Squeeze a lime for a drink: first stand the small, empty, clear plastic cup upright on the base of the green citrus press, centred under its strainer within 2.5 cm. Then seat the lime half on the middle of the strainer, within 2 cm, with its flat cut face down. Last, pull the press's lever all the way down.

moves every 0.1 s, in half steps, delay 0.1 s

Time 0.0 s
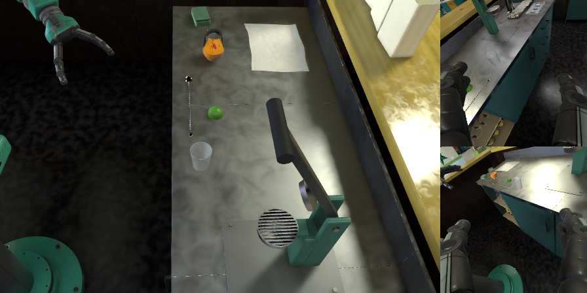C553 R421678297545537581576531444126t500425646i512574647m488574647e334627255 L416678452561545435421531447126t500575645i512426647m488426647e313628491

hold
R509506516498502499500t500506500i500494500m500494500
R523516542496506499500t500512500i500489500m500489500
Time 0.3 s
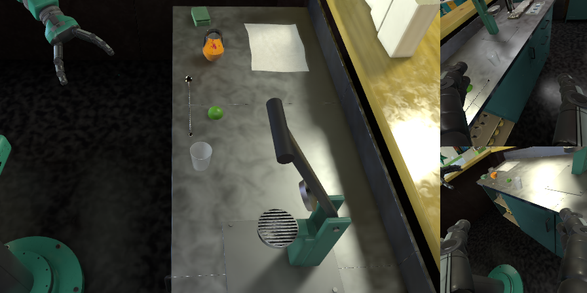C553 R421678297545537581576531443126t500425646i512574647m488574647e334627255 L416678451561545435421531447126t500575645i512426647m488426647e313628491

R535524568494508498500i500489500m500489500
R542528584492510497500t500510499i500489499m500489499
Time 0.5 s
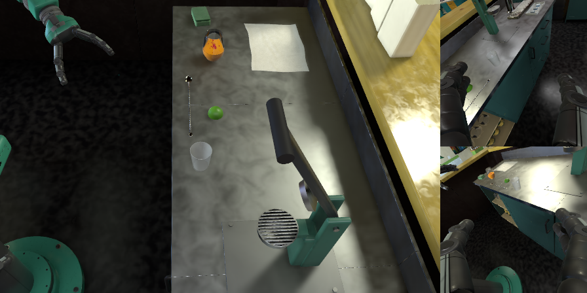C553 R425680303547538580575530441115t500433646i512566647m488566647e335627257 L416678451561545435421531447126t500575645i512426647m488426647e313628491

R548530590492512497500t500507500i500489500m500489500
R548534594492512497500t500506500i500491500m500491500
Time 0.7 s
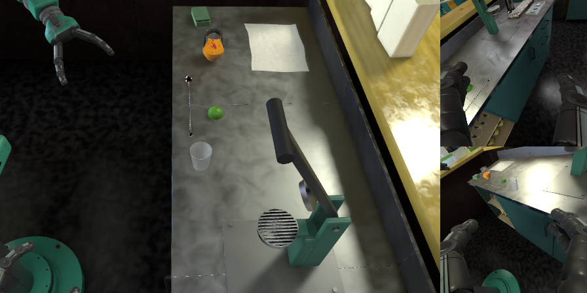C553 R430684313550540577573528438104t500439646i512559647m488559647e337627261 L416678452561545435421531447126t500575645i512426647m488426647e313628491

R549534593491512497500t500505500i500495500m500495500
R548534594491512497500t500501500i500499500m500499500
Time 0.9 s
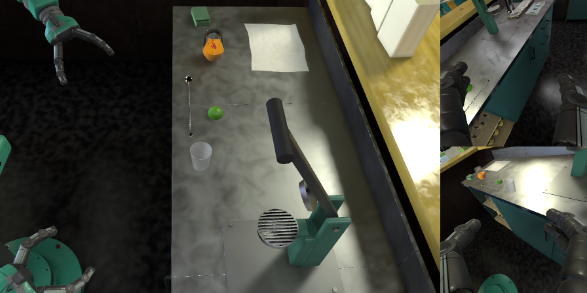C553 R435687323554541574571525434095t500442646i512554647m488554647e341629266 L416678451561545435421531447126t500575645i512426647m488426647e313628491

R548532594491514497500t500504501i500493500m500493500
R548532596491514497500t500499500i500499500m500499500
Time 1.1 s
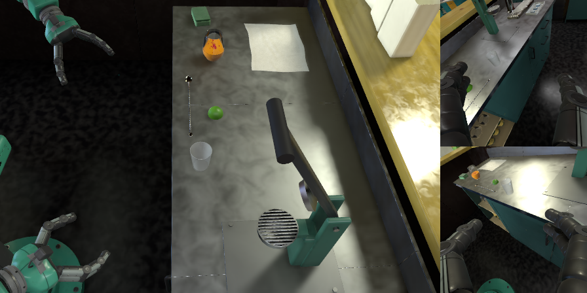C553 R441691333557543570569522431093t500443646i512553647m488553647e346630270 L416678451561545435421531447126t500575645i512426647m488426647e313628491

R548532596492512497500t500503500
R548532594491514495500t500511500i500493500m500493500
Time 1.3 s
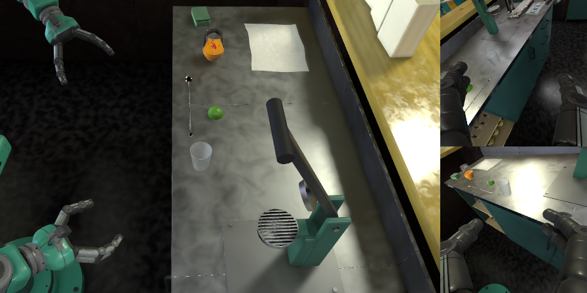C553 R446695343560544566566520427089t500444646i512550647m488550647e351633275 L416678451561545435421531447126t500575645i512426647m488426647e313628491

R548532594491514495500t500503500i500501500m500501500
R548532594491514497500
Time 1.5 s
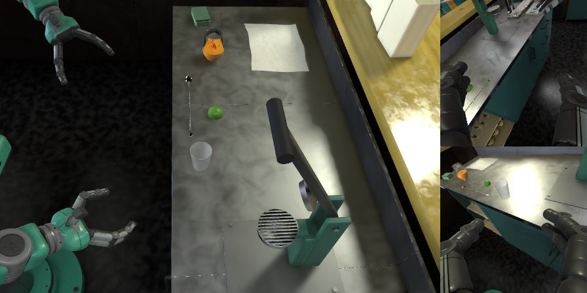C553 R452698353564545562563516424082t500450646i512548647m488548647e358636279 L416678451561545435421531447126t500575645i512426647m488426647e313628491

R548534594491514497500t500496499
R548534596493514495500
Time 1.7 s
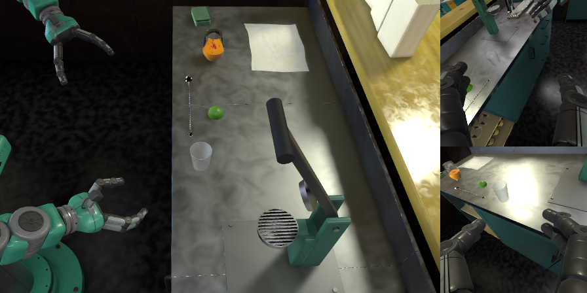C553 R457702364567547558560514421085t500449646i512550647m488550647e366639285 L416678451561545435421531447126t500575645i512426647m488426647e313628491

R548536596493514495500
R548536594491514495500e568536589
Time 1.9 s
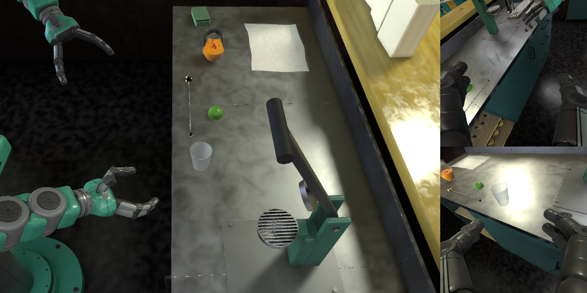C553 R462706374569547554557511418087t500447645i512551647m488551647e374643293 L416678451561545435421531447126t500575645i512426647m488426647e313628491

R548534594491514495500e563520606
R548532596491514495500
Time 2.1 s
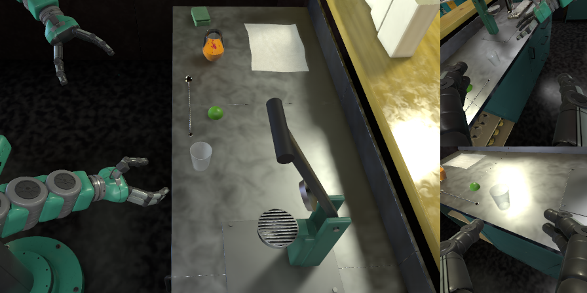C553 R468710384572548549553507415088t500447645i512551647m488551647e381647302 L416678451561545435421531447126t500575645i512426647m488426647e313628491

R544530589493512495500
R539526578493510495500
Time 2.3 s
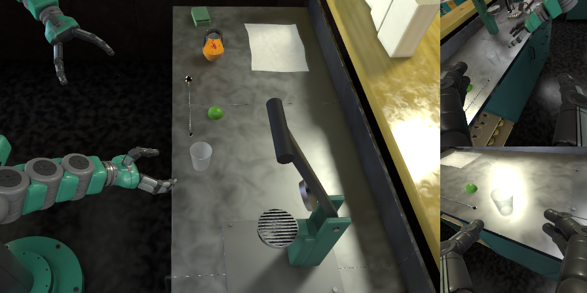C553 R473713394575549545549504413088t500447645i512551647m488551647e388648315 L416678452561545435421531447126t500575645i512426647m488426647e313628491

R532522565493510495500
R525518548
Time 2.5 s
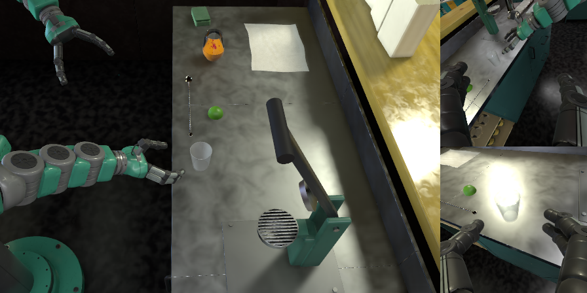C553 R477716402576549542547502412088t500447645i512551647m488551647e392649326 L416678451561545435421531447126t500575645i512426647m488426647e313628491

R514512533499506497500
R505504515
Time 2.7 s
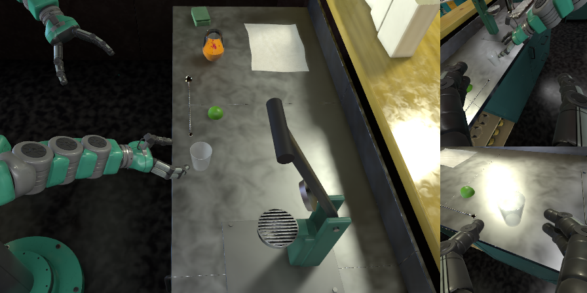C553 R480718406578549540545501411088t500447645i512551647m488551647e394651333 L416678451561545435421531447126t500575645i512426647m488426647e313628491

hold
hold
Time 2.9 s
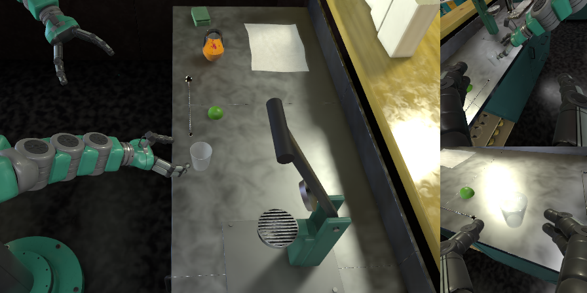C553 R480718407578549539544500410088t500447645i512551647m488551647e395651336 L416678451561545435421531447126t500575645i512426647m488426647e313628491

R504502501t500501500
R517518506
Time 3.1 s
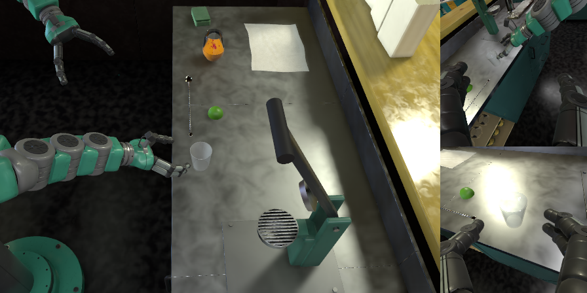C553 R480718407579549538544500410088t500447645i512551647m488551647e395651336 L416678452561545435421531447126t500575645i512426647m488426647e313628491

R531536514t500501500i500499500m500499500
R538546518t500501500
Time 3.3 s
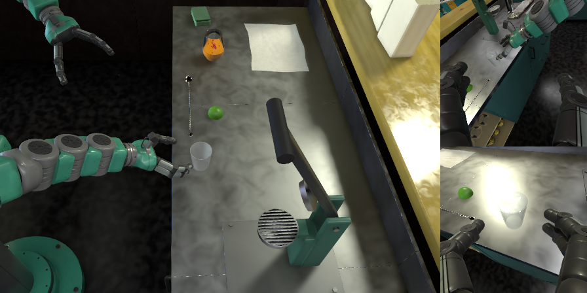C553 R483721408579549538544500410087t500448645i512551647m488551647e396653337 L416678451561545435421531447126t500575645i512426647m488426647e313628491

R541550521t500503500i500498500m500498500e530536541
R539544521i500499500m500499500
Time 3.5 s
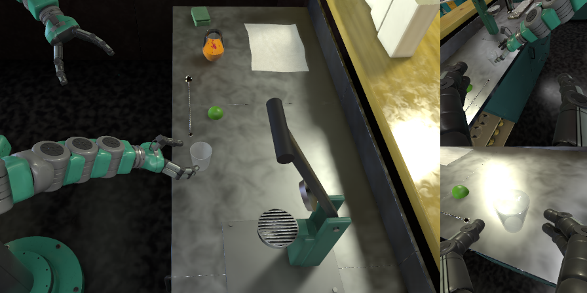C553 R487726411578549539544501410086t500448645i512551647m488551647e399657340 L416678451561545435421531447126t500575645i512426647m488426647e313628491

R537536516t500506500i500496500m500496500
R531528515t500503500i500496500m500496500
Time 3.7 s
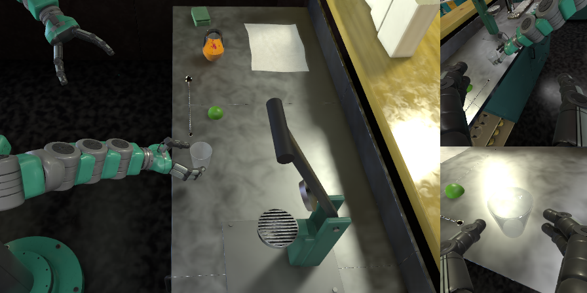C553 R492730413578549538544500410083t500450645i512550647m488550647e402660345 L416678451561545435421531447126t500575645i512426647m488426647e313628491

R525520513t500500501i500501500m500501500
R514512507t500501500i500498500m500498500
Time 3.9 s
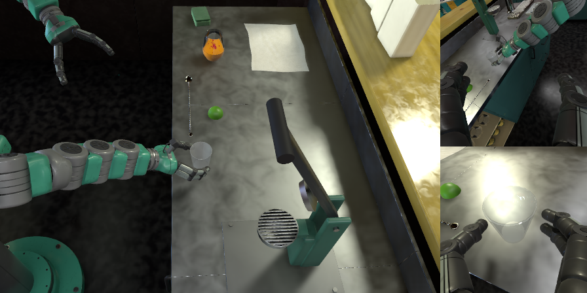C553 R495733414578549539544501410078t500453645i512548647m488548647e404663349 L416678451561545435421531447126t500575645i512426647m488426647e313628491

Rt500499500i500498500m500498500
Ri500499500m500499500
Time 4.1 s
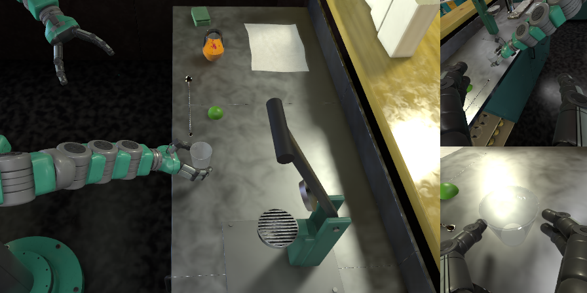C553 R496734415578549539544500410079t500452646i512548647m488548647e404665350 L416678451561545435421531447126t500575645i512426647m488426647e313628491

Rt500504500i500496500m500496500
Rt500504500i500496500m500496500
Rt500509500i500490500m500490500
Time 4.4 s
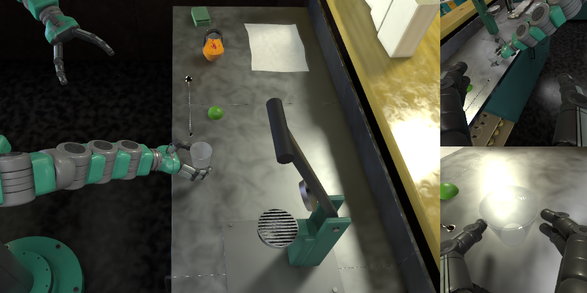C553 R496734415579548538544500410077t500452645i512547647m488547647e404665350 L416678452561545435421531447126t500575645i512426647m488426647e313628491

Rt500510500i500488500m500488500
Rt500511500i500488500m500488500
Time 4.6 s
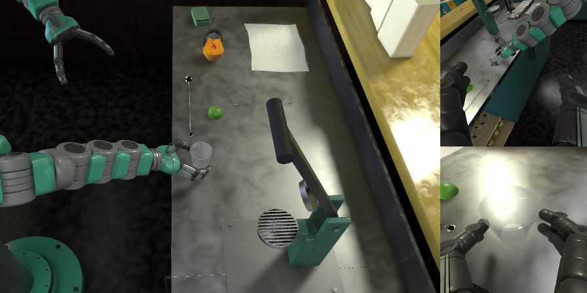C553 R496734415579548538544500410070t500456645i512543647m488543647e404665350 L416678452561545435421531447126t500575645i512426647m488426647e313628491

Rt500511500i500488500m500488500
Rt500501500i500499500m500499500
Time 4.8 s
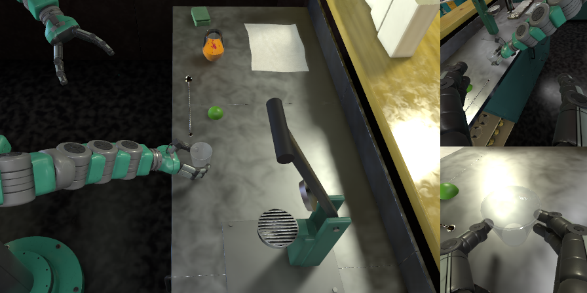C553 R496734415579548538544500410055t500463646i512535647m488535647e404665350 L416678452561545435421531447126t500575645i512426647m488426647e313628491

Rt500503499i500498499m500499499
Rt500507498i500495498m500497498
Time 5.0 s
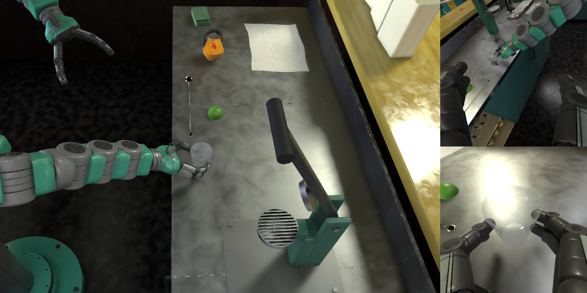C553 R496734415579548538544500410053t500464646i512534647m488533647e404665350 L416678452561545435421531447126t500575645i512426647m488426647e313628491

Rt500509498i500493498m500495498
R500496500m500495499
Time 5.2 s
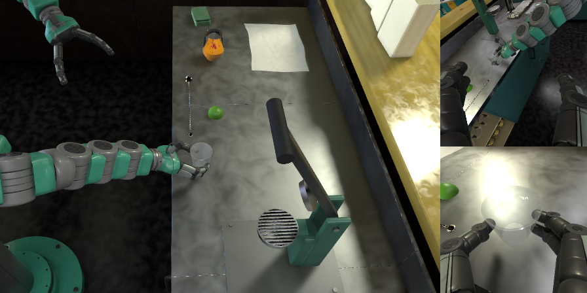C553 R496734415579548538544500410052t500465645i512534646m488533646e404665350 L416678452561545435421531447126t500575645i512426647m488426647e313628491

R500480500t500509498i500492499m500494499
R500462500t500509499m500494500
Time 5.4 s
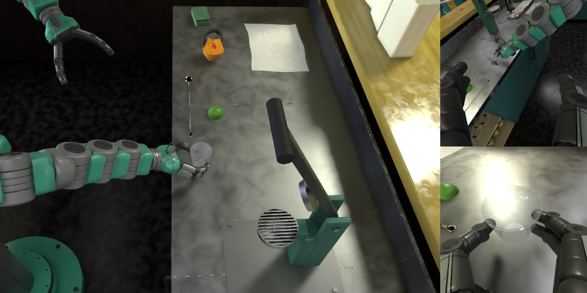C553 R496733415579548538544500410051t500465645i512534646m488533646e404665350 L416678451561545435421531447126t500575645i512426647m488426647e313628491

R500460500
R500466500
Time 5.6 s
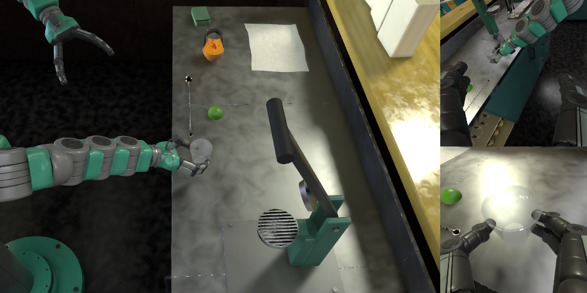C553 R496728415579548538544500410051t500465645i512534646m488533646e404661351 L416678452561545435421531447126t500575645i512426647m488426647e313628491

R500480500
hold
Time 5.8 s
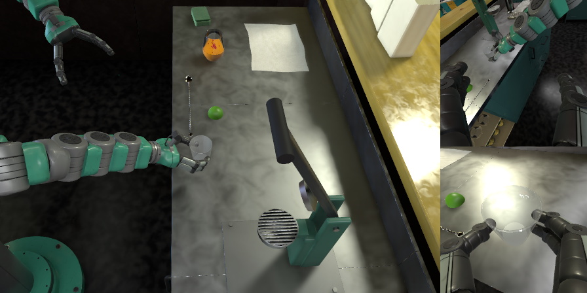C553 R496725415579548538544500410051t500465645i512534646m488533647e403657351 L416678452561545435421531447126t500575645i512426647m488426647e313628491

hold
hold
R511502476500504500500
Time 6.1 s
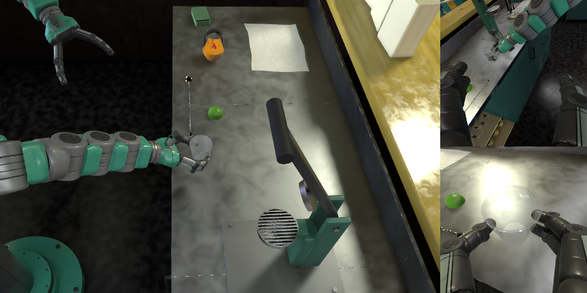C553 R496725415579548538544500410051t500465645i512534646m488533647e403657351 L416678451561545435421531447126t500575645i512426647m488426647e313628491

R522502446500508500500 L504502501500498500500t500497500i500503500m500503500
R530504424500512500500 L524514505499492502500t500492500i500509500m500509500
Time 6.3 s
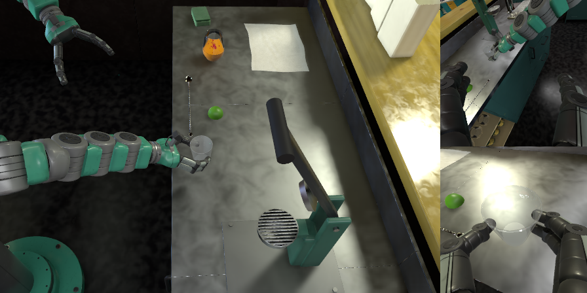C553 R497725413579548537543500410051t500465645i512534646m488533647e403657350 L416678452561545435421531447126t500575645i512426647m488426647e313628491

R534504412500516500500 L548528509497482501500t500488500i500512500m500512500
R536504407500518500500 L570542513497474503500t500489500i500511500m500511500
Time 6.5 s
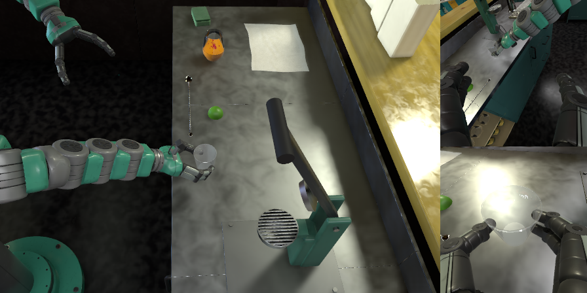C553 R500726405581548534539500408051t500465645i512534646m488533647e404657346 L418679452562545436422530445125t500572646i512430647m488430647e315629491

R539504406500516500500 L582548515497470503500t500491500i500511500m500511500
R539506406498516499500 L586550515497466503500t500493500i500511500m500511500
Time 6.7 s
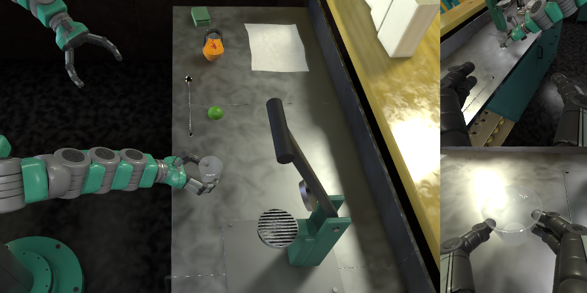C553 R504726394583548529533500405051t500465645i512534646m488533647e405658341 L426684453567545441427529438109t500564646i512438647m488438647e319631492

R537506405498518499500 L586550515497464503500t500495500i500511500m500511500
R538506408500518500500 L586552515497464503500t500495500i500510500m500510500
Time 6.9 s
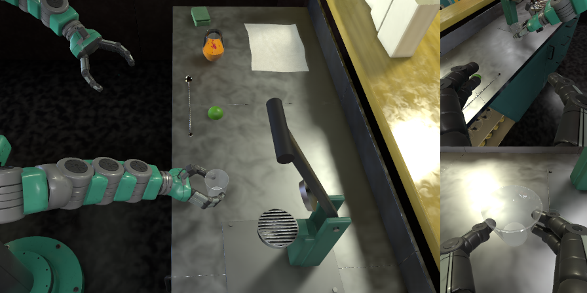C553 R509726384584548524527500404051t500465645i512534646m488533647e407658337 L436689455573545449434526429098t500559646i512444647m488444647e326634493

R540506408500516500500 L588552515497462503500t500494500i500504500m500504500
R542506413500514500500 L588550515499462504500t500492500i500504500m500504500
